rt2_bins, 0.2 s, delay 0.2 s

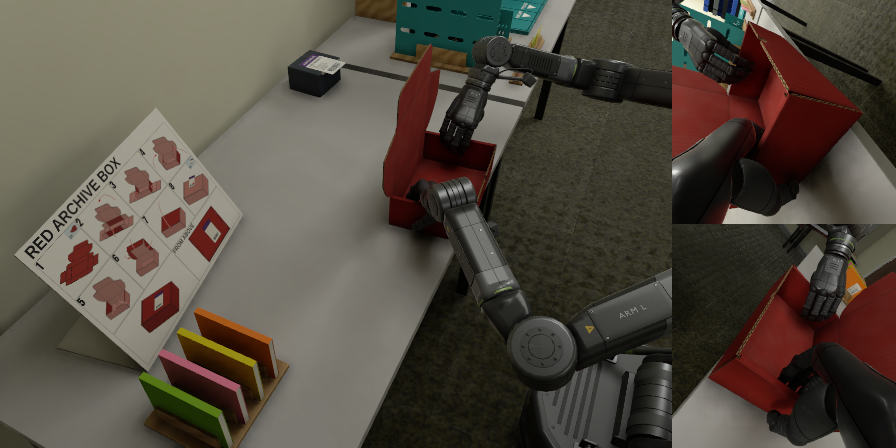R 591 -141 840, 14 1 -99, -2 100 0, 26, tips 15 26 124, 21 67 126, 4 67 125, -12 68 122, -28 70 110. L 599 118 808, 48 3 -88, -9 100 -2, 13, tips 15 -33 124, 21 -61 125, 4 -61 126, -13 -62 122, -27 -64 109. Base. Camera 327 964 1647, 35 -63 -69, -89 -46 -3

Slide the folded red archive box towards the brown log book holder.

0 128 128 128 128 128 128 186 128 128 128 128 128 128 128 128 128 128 128 128 128 128 128 128 128 128 128 128 128 214 128 128 128 128 128 128 128 128 128 128 128 128 128 128 128 128 128 128
